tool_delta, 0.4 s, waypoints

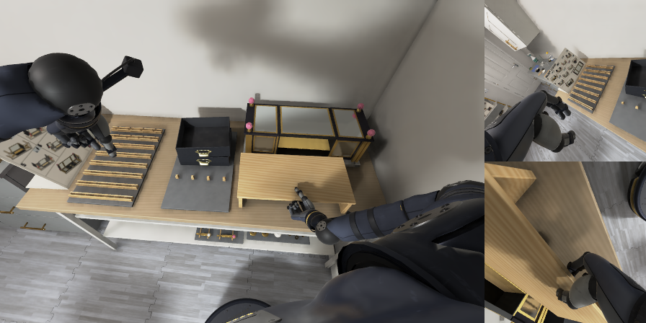R 208 734 422, -30 0 95, 0 100 0, 12, tips 15 32 125, 23 58 126, 6 60 126, -10 40 66, -21 39 59. L -296 352 315, 0 100 -1, 82 0 -57, 29, tips 15 -25 124, 24 -68 125, 7 -69 125, -10 -40 66, -21 -39 60. Base. Head -25 52. Camera 828, 0 79 62, 100 0 0

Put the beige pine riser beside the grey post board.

R500501501501500500488t501516496i499489496m500490497r500500501l500500499 L501500500500500501501t500500500i500500500m500500500r500501499l500500500 B500500501
